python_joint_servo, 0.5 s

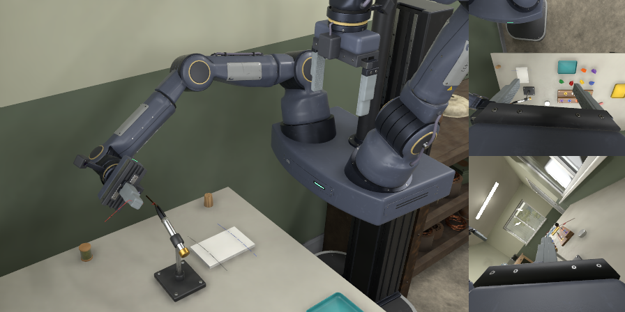R joints 0 81 0 41 80 80 105, 670 63 966, 5 99 12, 68 5 -73, 0. L joints 0 -2 12 82 -20 103 8, 351 276 1210, 0 0 -100, 0 100 0, 110. Torso joints 493. Camera 926 882 1567, -44 -74 -51, -86 51 0
right.servo_j([-0.006, 1.409, 0.007, 0.723, 1.393, 1.399, 1.837])
right.gripper.move(0.000)
left.servo_j([-0.004, -0.037, 0.206, 1.433, -0.344, 1.806, 0.140])
left.gripper.move(0.110)
torso.move(0.493)

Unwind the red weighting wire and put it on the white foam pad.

right.servo_j([-0.032, 1.397, -0.072, 0.766, 1.421, 1.336, 2.405])
left.servo_j([-0.005, -0.035, 0.207, 1.427, -0.345, 1.812, 0.140])
torso.move(0.492)
